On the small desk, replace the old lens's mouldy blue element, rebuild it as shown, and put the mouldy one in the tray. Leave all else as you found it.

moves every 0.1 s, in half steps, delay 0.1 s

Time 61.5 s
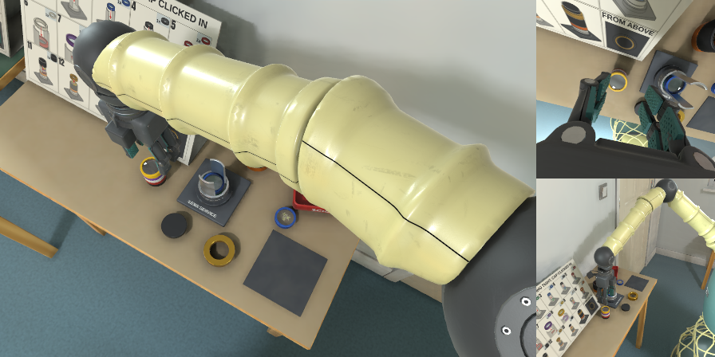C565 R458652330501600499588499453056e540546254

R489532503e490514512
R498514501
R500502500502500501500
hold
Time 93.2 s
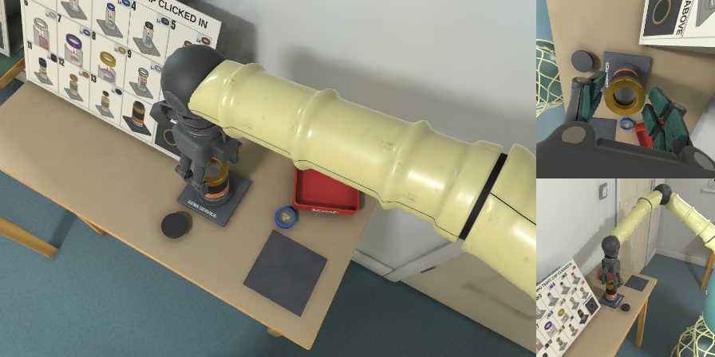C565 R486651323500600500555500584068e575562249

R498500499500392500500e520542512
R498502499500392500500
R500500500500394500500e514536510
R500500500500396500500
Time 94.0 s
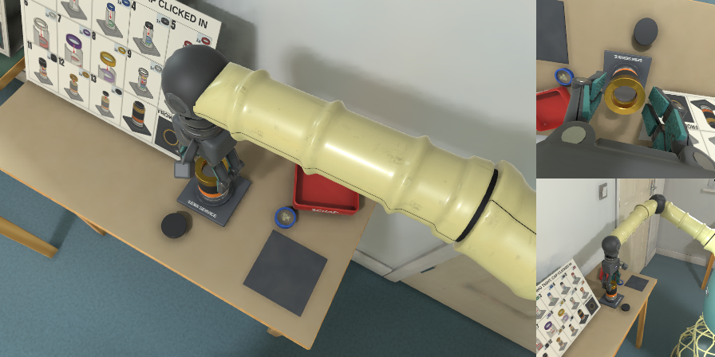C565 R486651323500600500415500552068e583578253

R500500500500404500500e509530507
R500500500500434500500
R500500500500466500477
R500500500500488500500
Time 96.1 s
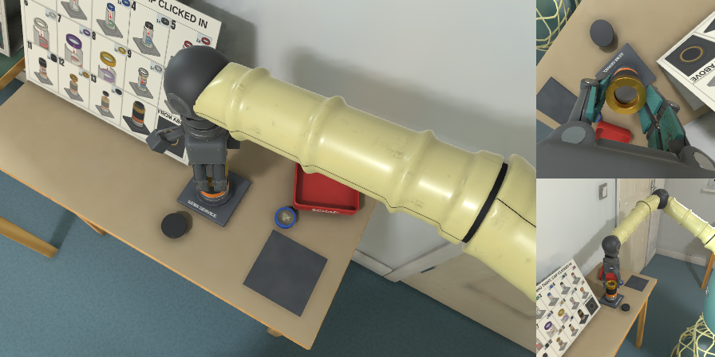C565 R487651323500600500507500600056e579569251

R496502501500610500500
R497502503500608500500e474458491
R497502503500610500500e472460490
R497502503501610498500e470456488
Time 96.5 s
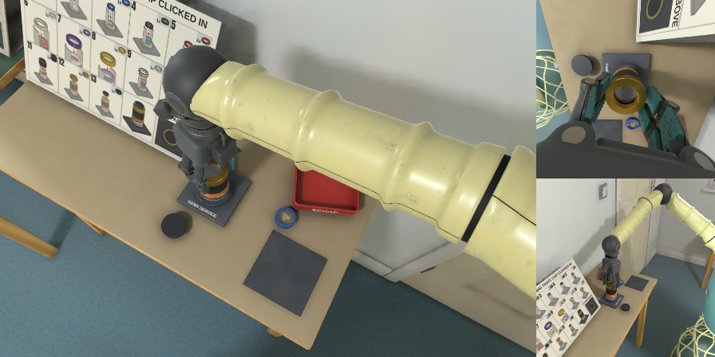C565 R486651322500600500578500563055e574560248

R497502503501608498500
R497502503502612499500e461450485
R499502504502614499500
R499502504501614498500e450448484
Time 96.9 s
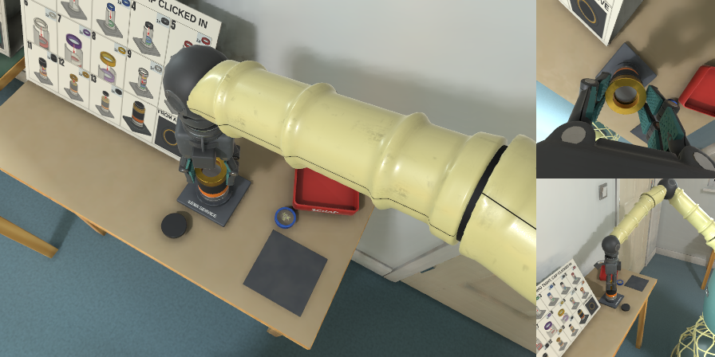C565 R486651322499600500599501485055e568551246

R499502502501614498500e449450483
R499502502501614498500
R501502502501616498500e433448481
R501502502501616496500e430450482
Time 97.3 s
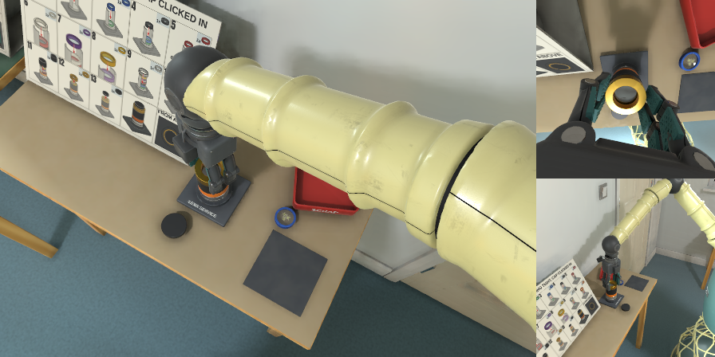C565 R486651323499600500544501410055e554537241

R501502502499608496500
R501500502499574498500
R501500502499536498513
hold
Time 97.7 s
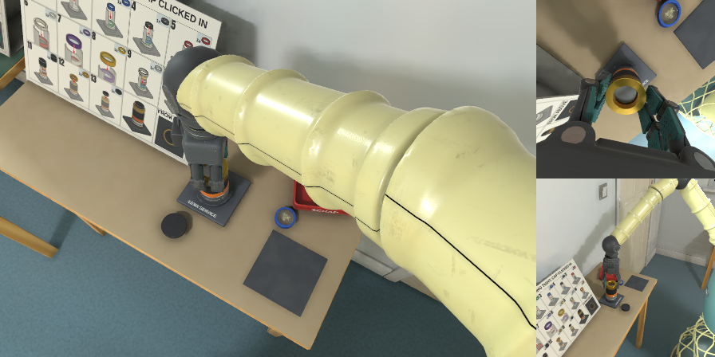C565 R486651323499600500491500400056e544531238

R500500500501500498500
R498500499500476500500e521512506
R500500500500448500500
R502502501500418500500e556536516
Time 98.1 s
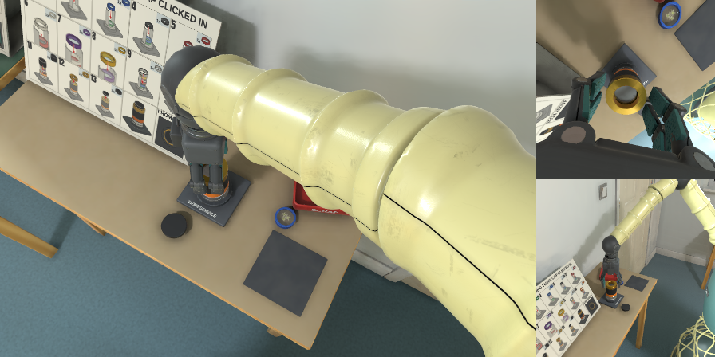C565 R486651323500600500508500400069e546532239

R498500499498398499500
R498500499498388499500e564552522
R500500500500386500500
R500500500499386502500e559554519
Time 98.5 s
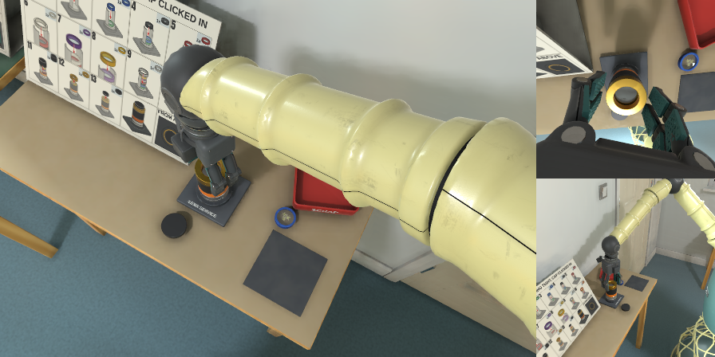C565 R486651323500600500578500437069e559542243

R498500499499388502500
R498502499500388500500e545554519
R498500499500388500500
R500500500498388499500e537550517
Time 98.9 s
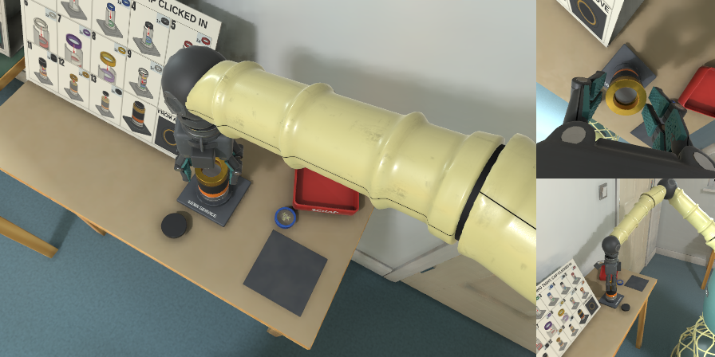C565 R486651323500600500600500506069e567551246

R500500500500390500500
R500502500500392500500e530546512
R498500499500394500500
R498502499498392499500e523546513
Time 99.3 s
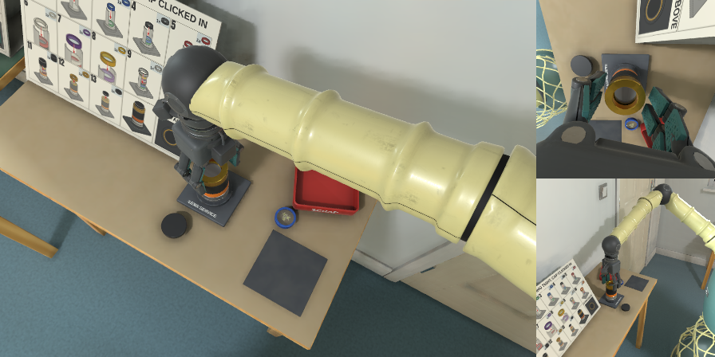C565 R486651323500600500563500578069e575561249

R498500499500392500500
R500502500500392500500e520540510
R498500499500392500500
R498500499500394500500e516540511
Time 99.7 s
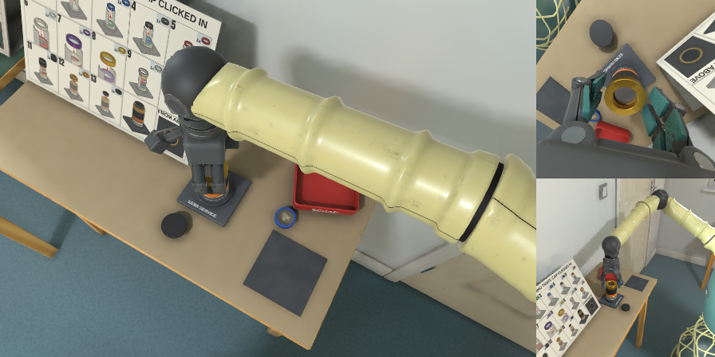C565 R486651323500600500487500599069e579570251

R500500500500396500500
R500500500498396499500e512536510
R498498499498398499500
R498502499500398500500e510532507
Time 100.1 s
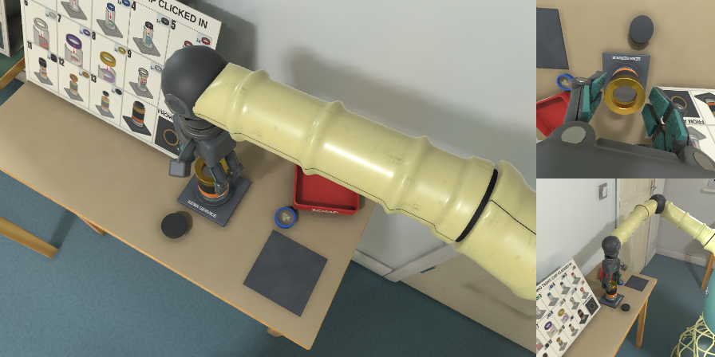C565 R486651323500600500420500560069e582577253

R500500500499396502500
R500500500500402500500e509530507
R500500500500434500500
R498500499500466500477
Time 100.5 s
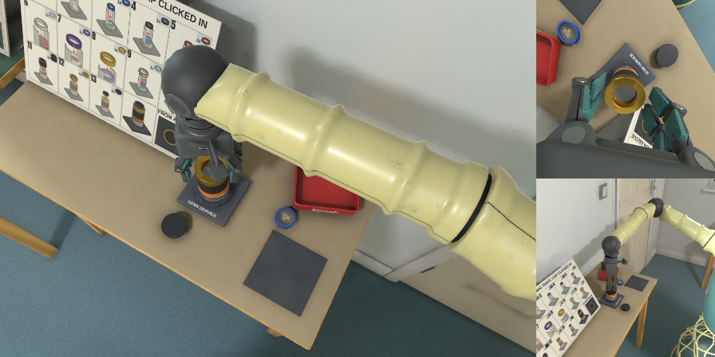C565 R486651323500600500401500488069e584585255

R500498500500488500500
hold
R498500499500500500500
hold
